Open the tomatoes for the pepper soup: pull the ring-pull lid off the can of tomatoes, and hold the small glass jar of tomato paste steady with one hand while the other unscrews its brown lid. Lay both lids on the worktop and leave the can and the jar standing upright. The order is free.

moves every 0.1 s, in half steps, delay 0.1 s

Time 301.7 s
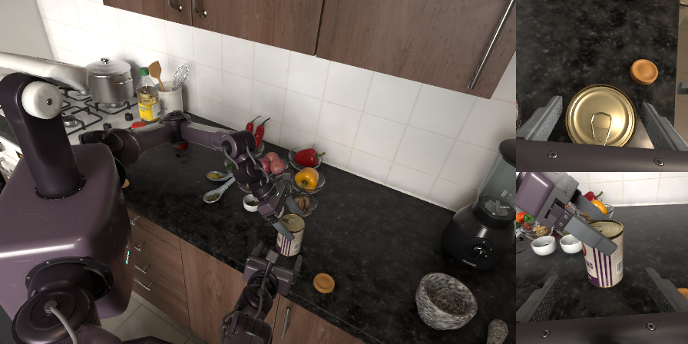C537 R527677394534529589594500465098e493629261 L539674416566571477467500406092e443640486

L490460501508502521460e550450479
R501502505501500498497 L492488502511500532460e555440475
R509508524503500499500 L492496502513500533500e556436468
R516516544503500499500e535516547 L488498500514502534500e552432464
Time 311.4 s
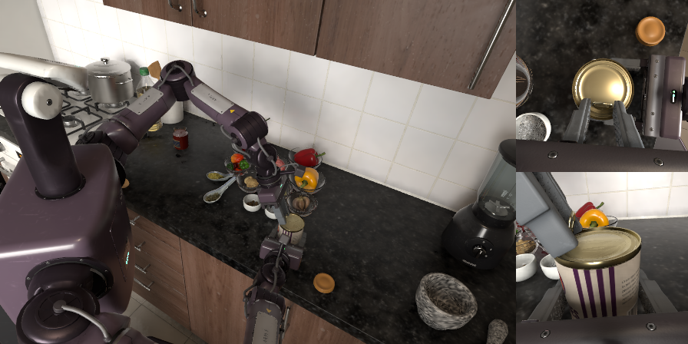C537 R538687422535517592594500465072e506642290 L531672419537592487467500406024e451596477

L497506498500502500497
hold
hold
hold
L498504499499502497500
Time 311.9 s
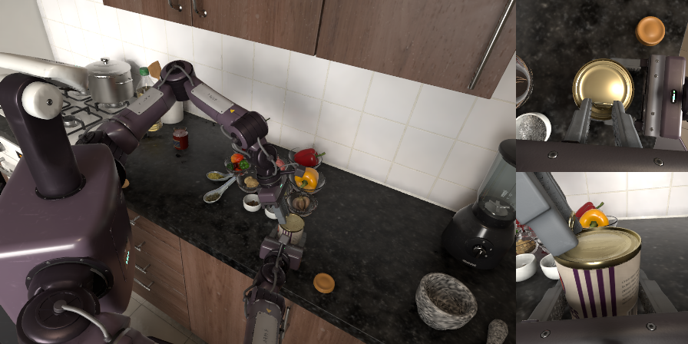C537 R538687422535517592594500465072e506642290 L531672419537592487467500406024e451596477

L498502499
L499500497499502495500
L499498497
hold
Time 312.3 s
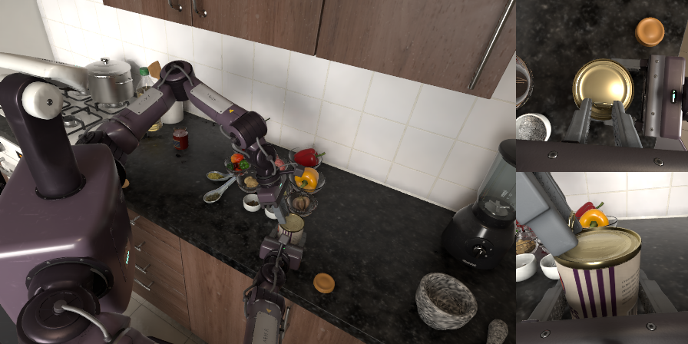C537 R538687422535517592593500464072e506642290 L531672419538591487467500406024e450597478

L501496498498500496500
L501494498499500495500
hold
L499492497
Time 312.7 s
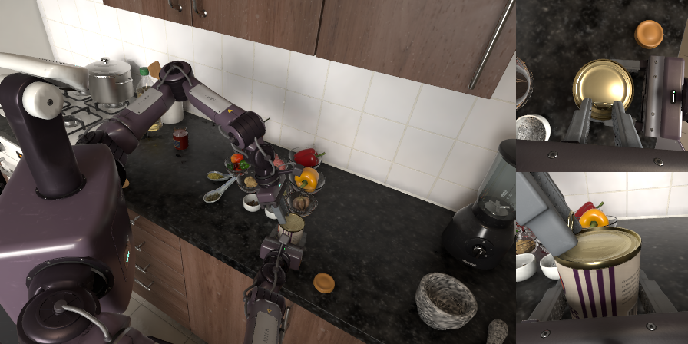C537 R538687422535518592594500465072e506642289 L531672419540591486467500406024e449597478

L500490496499502495500
L500490496
L499490497
L499490497498500496500
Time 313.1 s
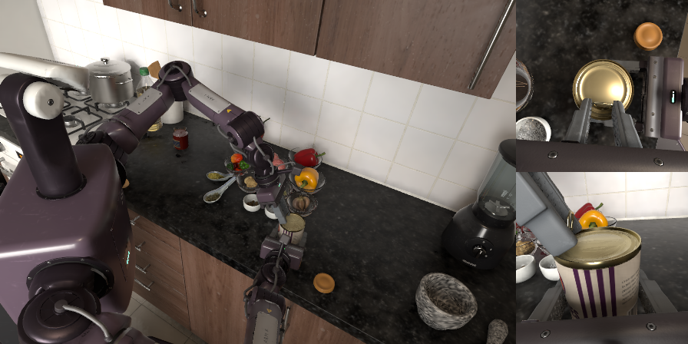C537 R538686422535517592593500464072e506642289 L532672419541590485466500406024e449597479

L502488497499500495500
hold
L499488497499500495500
L499488497
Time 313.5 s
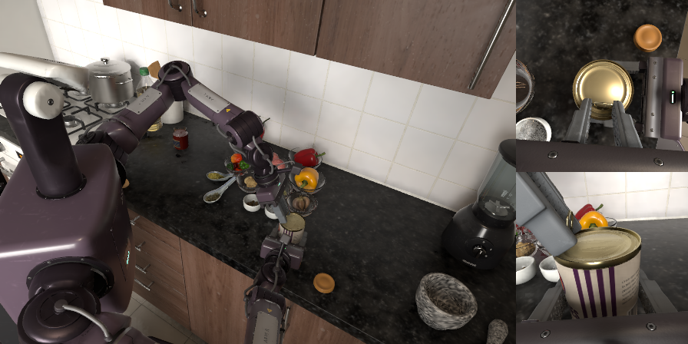C537 R538686422535517592593501464072e506642289 L532671419542589485466500406024e448598479

R494506499
L502488497498500496500
hold
hold
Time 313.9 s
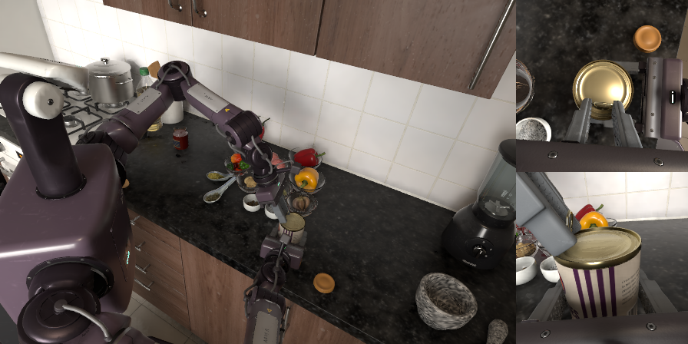C537 R538686422535517592593501464072e506642289 L532671419543589485467500406024e448598480

hold
L499486497499500495500
hold
L502486497499500495500
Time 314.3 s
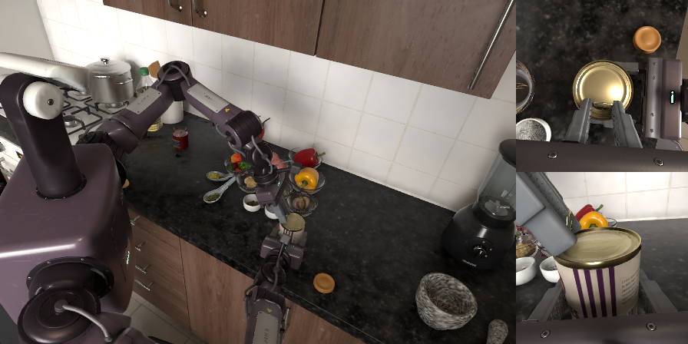C537 R538686422535516592593501464072e506642289 L532671419544589485467500406024e447598480

L502484497
L502484497497500493500
L496496500
hold
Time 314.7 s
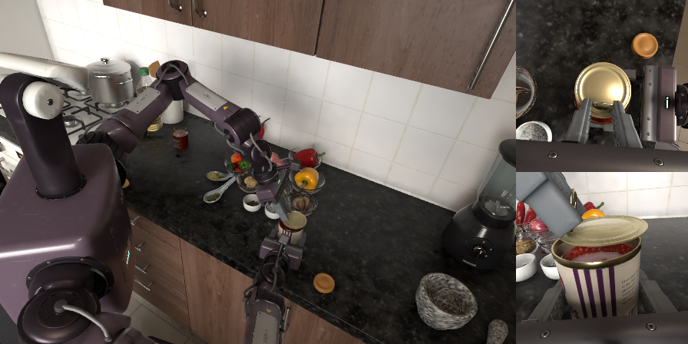C537 R538687422535517592594500465072e506642289 L532668419547587484467500406024e446598480

hold
hold
hold
hold
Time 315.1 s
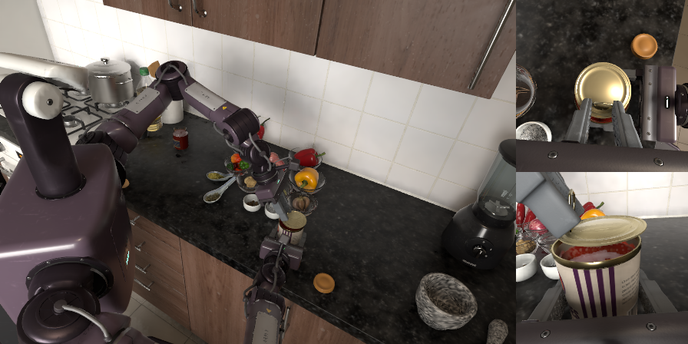C537 R538687422535517592594500465072e506642289 L532668419547587483467500406024e446598481

hold
hold
hold
L498498499500500500497
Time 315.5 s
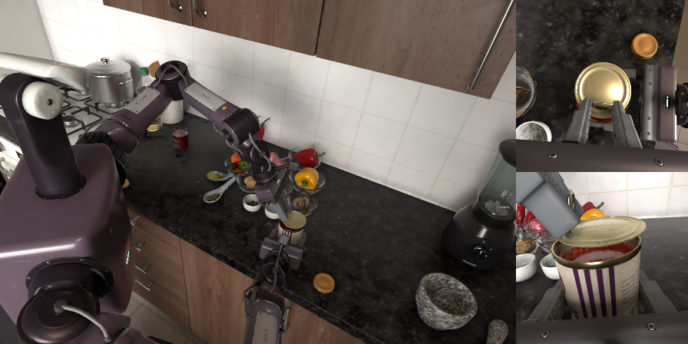C537 R538687422535517592594500465072e506642289 L532668419547587483467500406024e446598481

hold
hold
L493500500
L485500502
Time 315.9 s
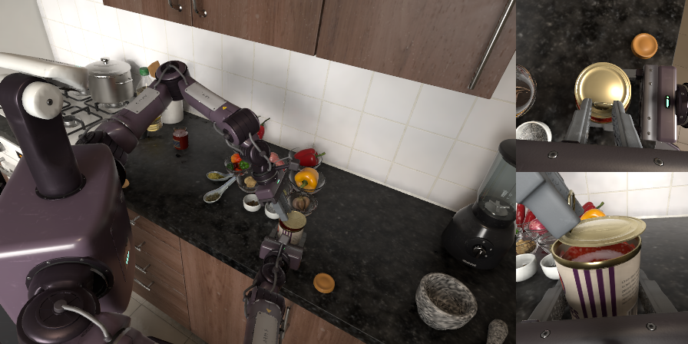C537 R538687422535517592594500465072e506642289 L532668419547587483467500406023e446598481

L479500504502500501500
L478500506
L477502507501500503500
L477504507e488498504
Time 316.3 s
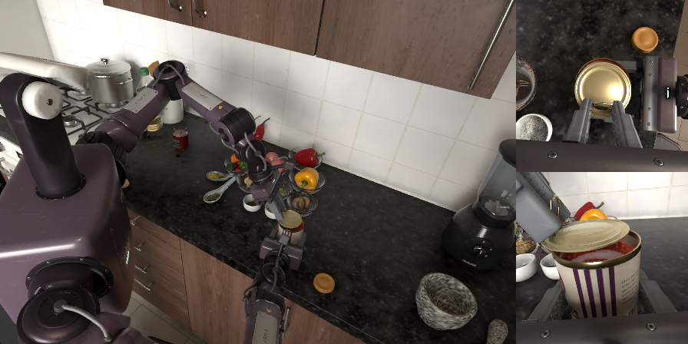C537 R538687422535517592594500465072e506642289 L529669420546587484467500406023e444599482

L484508504
L488508500
L493508500
L495508501500500500540
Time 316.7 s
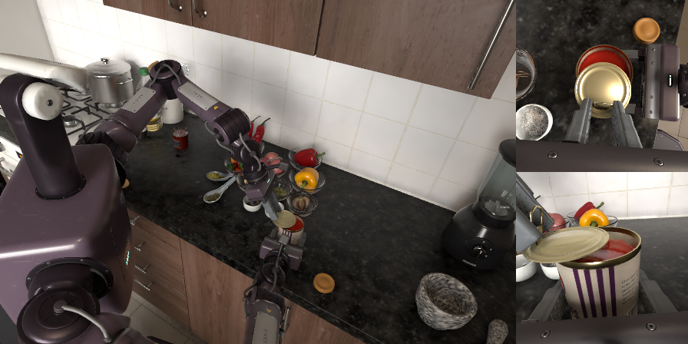C537 R538687422535517592594500465072e506642289 L525671421545588484467500406023e441599484

L496504500500500500540
L497500498500500500540
L497498498500500500540
L498498499500500500540
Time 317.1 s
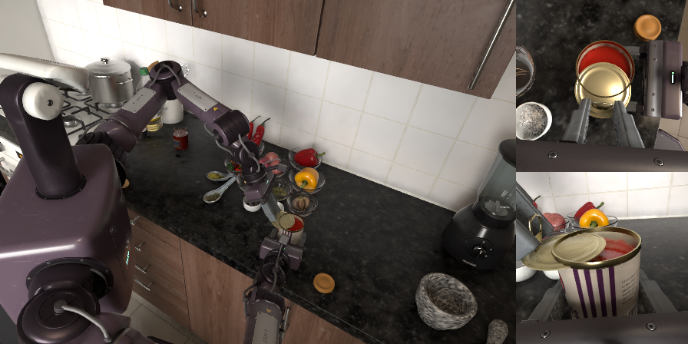C537 R538687422535517592594500465072e506642289 L525672422545588484467500406034e441600484

L498498499500500500535
hold
hold
hold
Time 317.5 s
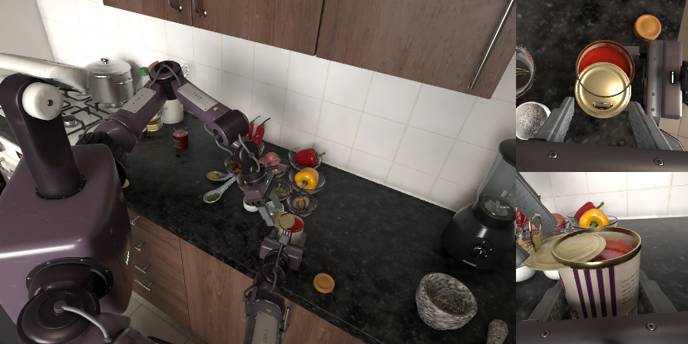C537 R538687422535517592594500465072e506642289 L525672422545588484467500406071e441600484

hold
hold
hold
hold
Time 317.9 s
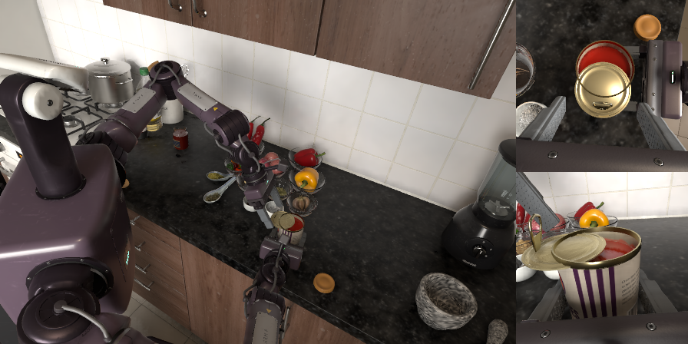C537 R538687422535517592594500465072e506642289 L525672422545588484467500406084e441600484

L499498497
hold
L499498497
hold
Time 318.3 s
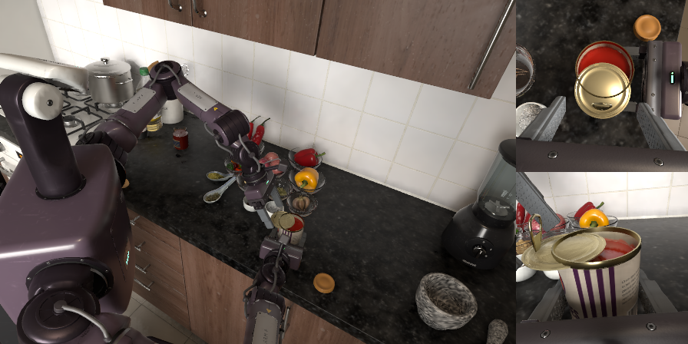C537 R538687422535517592594500465072e506642289 L525672421545588484467500406084e441599484

hold
L511502493497500486500
L524506487491502472500
L528506484487502467500
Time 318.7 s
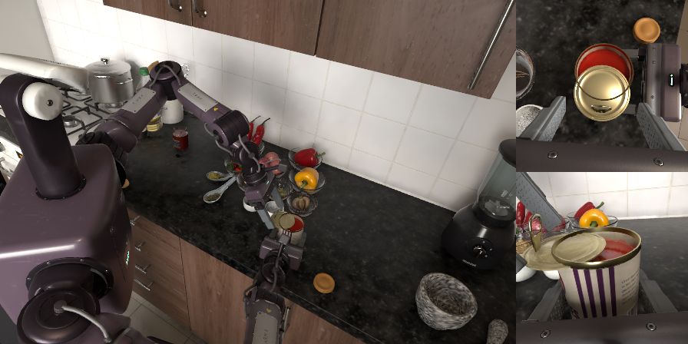C537 R538687422535517592594500465072e506642289 L526672421549586483467500406084e441600485

L525502485489500468500
L515500490493498480500
hold
hold
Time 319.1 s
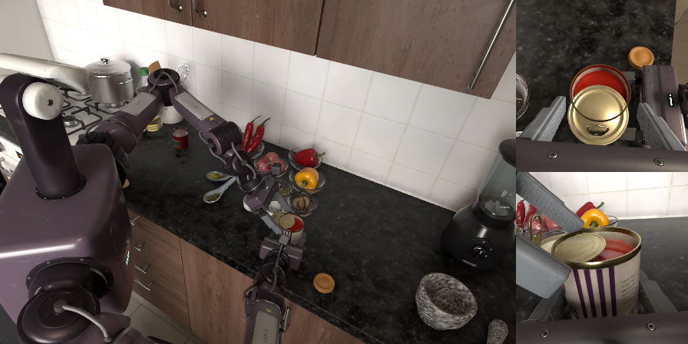C537 R538687422535517592594500465072e506642289 L532673418565573477467500406084e437607488

L498498499498500499497
hold
hold
hold
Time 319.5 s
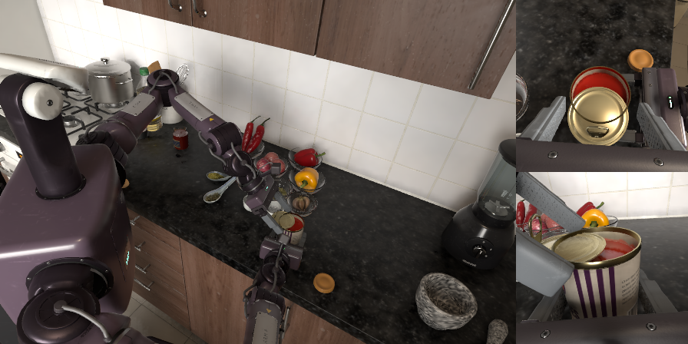C537 R538687422535517592594500465072e506642289 L532673418566572477467500406084e436608489

L497500498502500501497
hold
L498498499500500500497
hold
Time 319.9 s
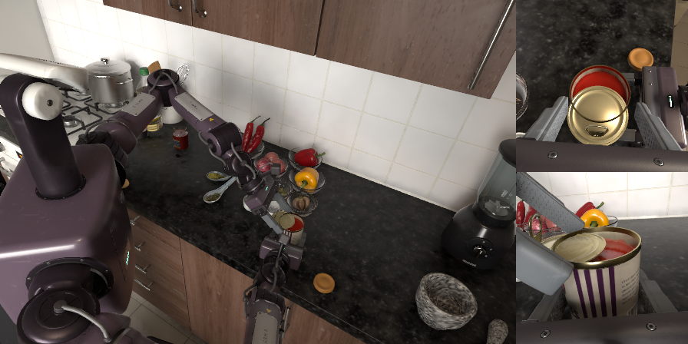C537 R538687422535517592594500465072e506642289 L531673418565572477467500406078e437607488

L498498499500500500497
hold
L499498497500500500497
hold
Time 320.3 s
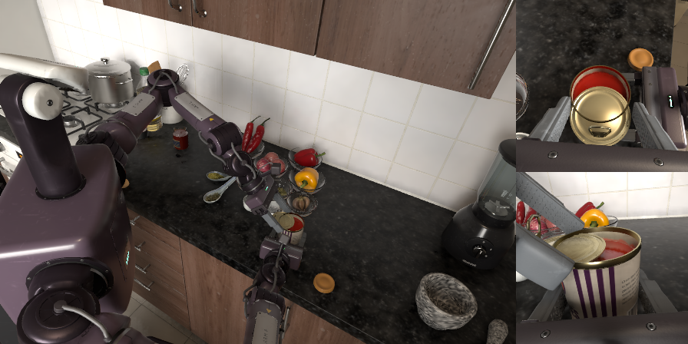C537 R538687422535517592594500465072e506642289 L532673418565572477467500406072e437607488

L498498499501500498497
hold
hold
L497498498500500500497
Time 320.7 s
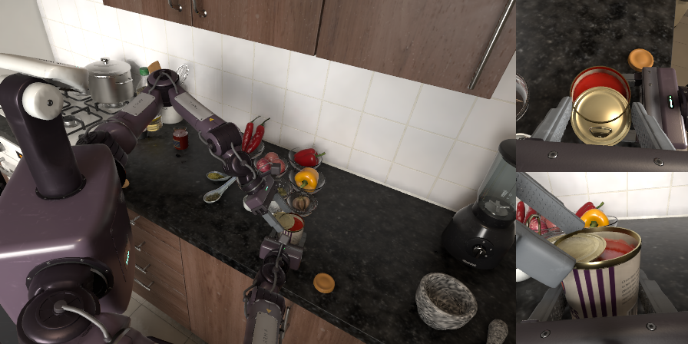C537 R538687422535517592594500465072e506642289 L532673418566572477467501406069e437607488

hold
L498498499
hold
L498498499
